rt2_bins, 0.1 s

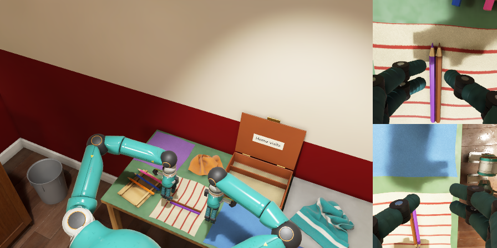R 410 -181 159, 0 0 -100, -100 0 0, 34, tips 0 -26 145, 12 25 147, -12 25 147. L 479 55 73, 1 -1 -100, 100 -5 1, 20, tips 0 20 146, 12 -18 147, -12 -18 146. Base. Camera -341 -406 1336, 68 32 -66, 43 -90 0

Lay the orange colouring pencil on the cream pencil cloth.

0 128 128 128 128 128 128 185 128 128 128 128 128 128 128 128 128 129 143 128 127 127 125 213 128 128 128 128 128 128 128 128 128 128 128 128
